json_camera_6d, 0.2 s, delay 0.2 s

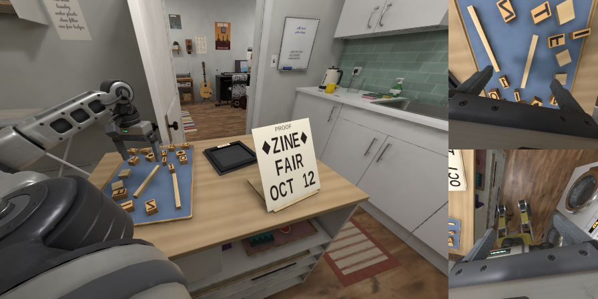R 299 -1 -25, 0 85 52, 71 37 -60, 110. L -280 26 507, 3 86 51, -99 -4 13, 110. Base. Head 45 32. Camera 416, 0 -85 -52
{"right": {"position": [0.299, -0.001, -0.025], "rotation": [0.707, -0.371, 0.603, 0.708, 0.370, -0.602], "gripper": 0.110}, "left": {"position": [-0.280, 0.026, 0.507], "rotation": [-0.127, 0.508, -0.852, -0.991, -0.037, 0.126], "gripper": 0.110}, "base": [0.000, 0.000, 0.000], "head": [0.785, 0.552]}

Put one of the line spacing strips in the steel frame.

{"right": {"position": [0.299, -0.001, -0.025], "rotation": [0.707, -0.371, 0.602, 0.708, 0.370, -0.602], "gripper": 0.110}, "left": {"position": [-0.298, 0.031, 0.501], "rotation": [-0.094, 0.523, -0.847, -0.996, -0.047, 0.081], "gripper": 0.110}, "base": [0.000, 0.000, 0.000], "head": [0.784, 0.552]}
